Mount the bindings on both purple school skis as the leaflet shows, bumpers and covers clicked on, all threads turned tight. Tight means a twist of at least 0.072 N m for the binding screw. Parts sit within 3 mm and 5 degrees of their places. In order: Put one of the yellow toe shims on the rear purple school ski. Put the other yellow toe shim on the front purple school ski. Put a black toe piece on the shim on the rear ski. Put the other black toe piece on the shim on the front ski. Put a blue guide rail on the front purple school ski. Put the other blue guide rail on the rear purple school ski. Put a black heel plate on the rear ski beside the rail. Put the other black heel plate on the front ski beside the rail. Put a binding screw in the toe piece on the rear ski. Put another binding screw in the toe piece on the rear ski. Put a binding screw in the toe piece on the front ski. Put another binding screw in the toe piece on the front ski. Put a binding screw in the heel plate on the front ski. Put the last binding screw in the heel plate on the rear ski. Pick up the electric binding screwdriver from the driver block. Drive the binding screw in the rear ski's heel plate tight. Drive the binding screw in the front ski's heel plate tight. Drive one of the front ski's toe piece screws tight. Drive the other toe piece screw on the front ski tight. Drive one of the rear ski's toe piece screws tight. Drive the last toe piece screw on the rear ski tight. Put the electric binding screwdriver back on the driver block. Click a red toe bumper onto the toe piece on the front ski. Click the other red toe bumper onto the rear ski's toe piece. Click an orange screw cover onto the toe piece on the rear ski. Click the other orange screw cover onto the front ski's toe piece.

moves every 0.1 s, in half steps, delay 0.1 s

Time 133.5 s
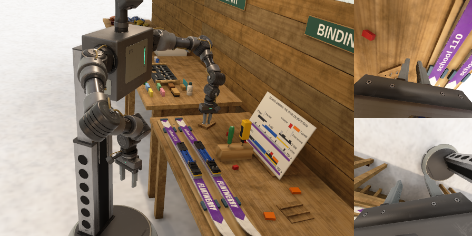C526 R466726548500600500423500563058e448628496 L564737727499600503404500472019e541627769

L509518623496500500500
L509520614496500500500
L506520585497500498500
L505518554
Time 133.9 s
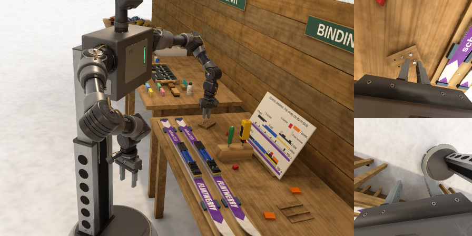C526 R466726548500600500423500563058e448628496 L566740752499600500404499472019e532626778

L504510525
L500504507
hold
hold
